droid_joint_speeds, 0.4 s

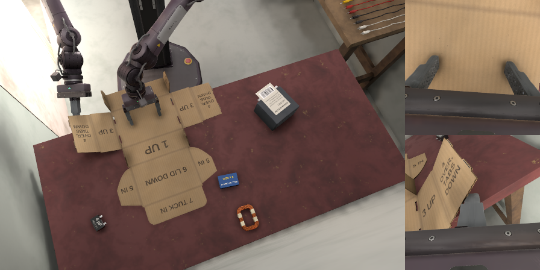R joints -14 27 -23 82 21 -6 47, 504 -300 872, 90 -7 -44, -19 -95 -24, 0. L joints 27 -6 -58 51 3 -62 67, 520 -55 838, 37 8 -92, 22 -98 0, 100. Torso joints 916. Base. Camera 1031 51 1975, -34 8 -94, 15 99 3

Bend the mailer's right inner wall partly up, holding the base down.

[-0.17, 0.13, -0.05, 0.60, -0.05, -0.30, -0.17, 1.00, 0.00, 0.00, 0.00, 0.00, 0.00, 0.00, 0.00, 0.09, 0.000, 0.000, 0.000, 0.000]
